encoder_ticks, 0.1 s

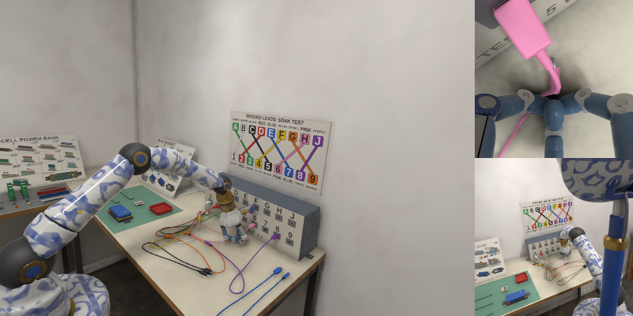R joints -6 47 -17 74 4 46 146, 678 -86 0, 22 -18 -96, -88 -47 -11, 6, tips 0 -11 132, 11 6 133, 8 -5 122. Torso joints 426. Base. Camera 30 -677 561, 70 67 -24, 70 -71 6
1978,2587,1851,2891,2095,2576,3710,6,0,-11,132,11,6,133,8,-5,122,426,0,0,2048

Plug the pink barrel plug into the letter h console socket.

1978,2589,1851,2890,2095,2577,3710,0,0,-6,133,6,4,133,0,0,132,426,0,0,2048
